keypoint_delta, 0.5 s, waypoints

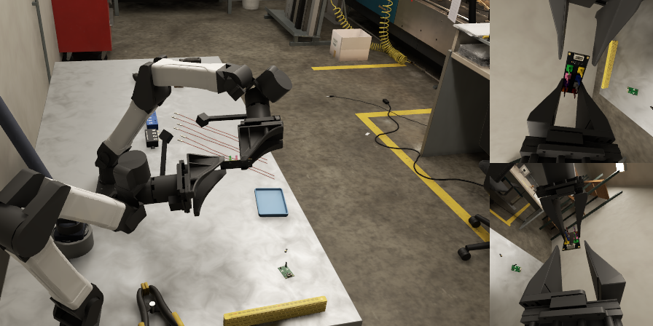R -26 578 919, 99 -13 9, -9 -92 -37, 45. L 24 570 928, 9 37 -92, 9 92 38, 29. Camera 865, 3 53 85, 100 -5 0

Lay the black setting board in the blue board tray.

R445501495501504501500496497 L501513521508516515527538516
